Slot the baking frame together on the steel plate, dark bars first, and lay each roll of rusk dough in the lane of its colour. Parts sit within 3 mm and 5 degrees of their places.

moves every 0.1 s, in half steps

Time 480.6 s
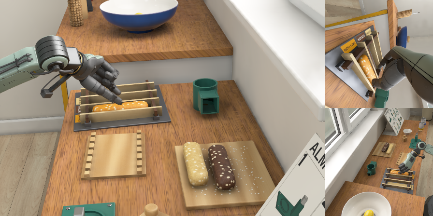C525 R460638566569572510486500599026t519525648i519588650m508552589r486548579e346615525

R513474485500510502500
R527480472499518504500
R541484459499526506500
R549488451500532508500
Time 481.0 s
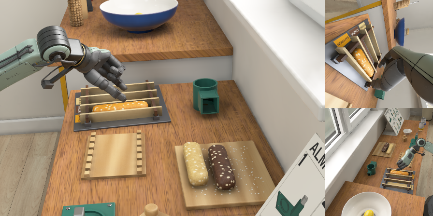C525 R466633560567574501499500600032t519521648i519592650m508553589r486548580e351615525

R552492446500536508500
R554494444500536508500
R554496444502536508500
R554496444502538508500
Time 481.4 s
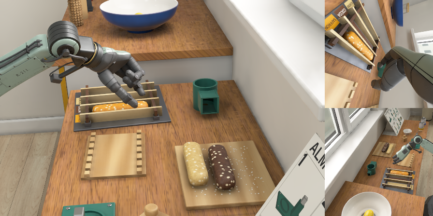C525 R477632547560579485526500597032t519521648i519592650m508553589r486548580e359615525

R554496444501538506500
R556496444501536506500
R556498444502536508500
R554498444504536507500
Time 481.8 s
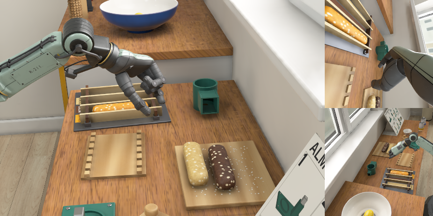C525 R489632534548582471551500586032t519521648i519592650m508553589r486548580e369613525

R553498442503536505500
R555496442503536505500
R556496444505536505500
R556496444505536505500
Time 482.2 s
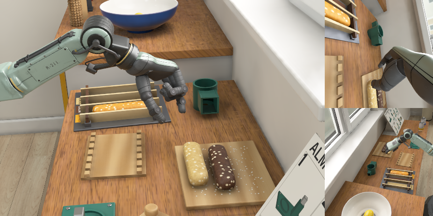C525 R500631520535586463573500569032t519521648i519592650m508553589r486548580e381610523

R555498442505536505500
R555498440507536505500
R555498442507536503500
R555496442507536503500
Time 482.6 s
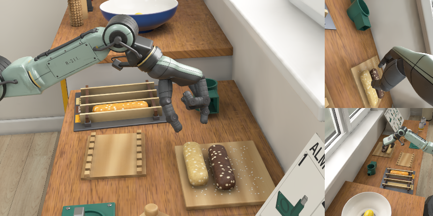C525 R512631507520589459589500546032t519521648i519592650m508553589r486548580e394605521

R555498442507536503500
R555500440507536503500
R553502442506534501500
R545506450506530501500
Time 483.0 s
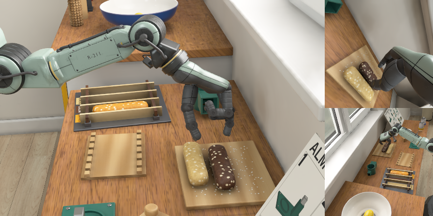C525 R523631494507592461598501520032t519521648i519592650m508553589r486548580e407597517

R535512462504524501500
R524518477502514500500
R514524487502506498500
R503526495500502498500
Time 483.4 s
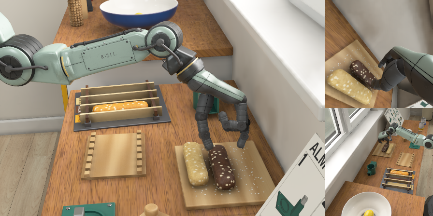C525 R528634487502593463600501508032t519521648i519592650m508553589r486548580e413592515

R500524500
R498520502500500500500
R500514502
hold
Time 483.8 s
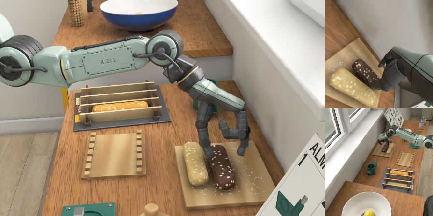C525 R528639487502593463600501507032t519521648i519592650m508553589r486548580e413592515

R500500500
hold
hold
R496504501
R494508501500502498500
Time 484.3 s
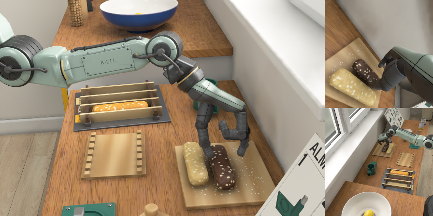C525 R528639487502593463600501507032t519521648i519592650m508553589r486548580e413592515

R494510501
R494510501
R496516501
R498522500
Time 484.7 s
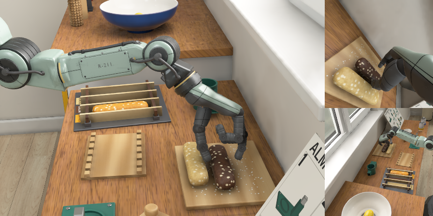C525 R527642487502593463600500506032t519521648i519592650m508553589r486548580e411594516

R500522500
R500520500
R500514500
R498508500t500503500i500499500
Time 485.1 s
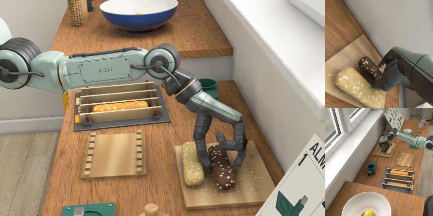C525 R527646487502593463600500506032t519521648i519592650m508553589r486548580e411594516

R494504499t500504500i500496500
R490502500
Rt500502500i500499500
Rt501506500i501495500m500500498r500500498
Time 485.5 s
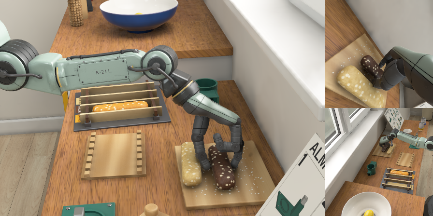C525 R526647487502593463600500506026t519525648i520589650m508553589r486548580e409595516

Rt501509499i501491499m500500496r500500496
Ri501493499
Rt500507499i500493499m500500496r500500496
Rm500500496r500500497
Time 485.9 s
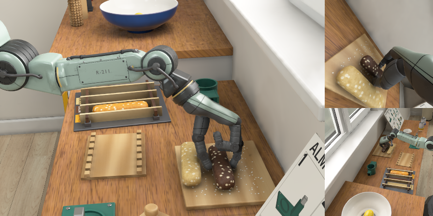C525 R526647487502593463600500506021t520529648i520585649m508553585r486549575e410595516

Rt500509499i501492499m500500496r500500497
Rt500509498i501491498m500500496r500501497
Rt500509498m500500496r500501497
Ri501491498m500500497r500501497
